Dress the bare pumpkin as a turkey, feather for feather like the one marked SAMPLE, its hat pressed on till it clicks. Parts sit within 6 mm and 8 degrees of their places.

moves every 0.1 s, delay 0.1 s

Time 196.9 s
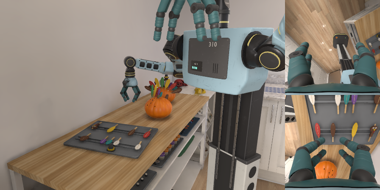C515 R483589564500600500406500534034t519475631i519525631m481525631r481475631e558546571 L522500363500600500447500585112t519566631i519434631m481434631r481566631e596465364

hold
hold
hold
hold
hold
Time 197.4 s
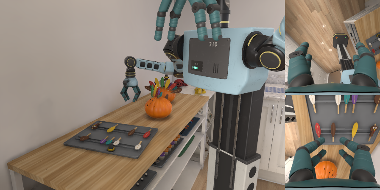C515 R483589565500600500406500534034t519475631i519525631m481525631r481475631e558546571 L523500363500600500447500585112t519566631i519434631m481434631r481566631e597465364

R502510501
R502523503
R502544504e505518487
R502561502e504523483
R501572499
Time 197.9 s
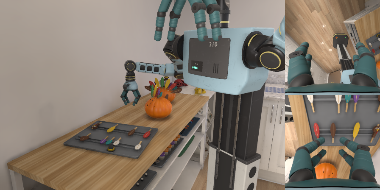C515 R483597566500600500406500534034t519475631i519525631m481525631r481475631e559547570 L523500363500600500447500585112t519566631i519434631m481434631r481566631e597465364

R501574497
R500568495
R500559495
R501546496
R501535497
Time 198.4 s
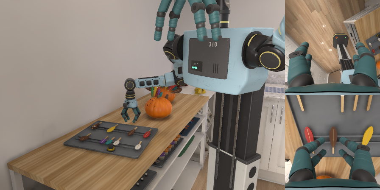C515 R483624564501600500406501534034t519475631i519525631m481525631r481475631e558555564 L523500363500600500447500585112t519566631i519434631m481434631r481566631e597465364

R502521498
hold
hold
hold
R501500500
